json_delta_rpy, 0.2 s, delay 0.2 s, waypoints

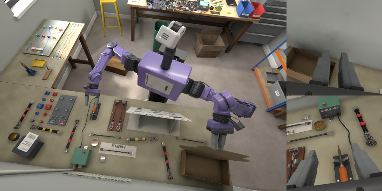R 437 -388 141, 81 26 -52, 31 -95 0, 63. L 422 385 439, 72 34 -60, 42 -91 0, 20. Base. Camera 656 87 1057, -45 -16 -88, -43 90 6

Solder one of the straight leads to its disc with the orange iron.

{"right": {"position": {"x": -30.2, "y": -19.2, "z": -39.5}, "rotation": {"roll": 0.0, "pitch": 0.0, "yaw": 1.1}}, "left": {"position": {"x": 0.1, "y": 0.2, "z": 0.4}}}
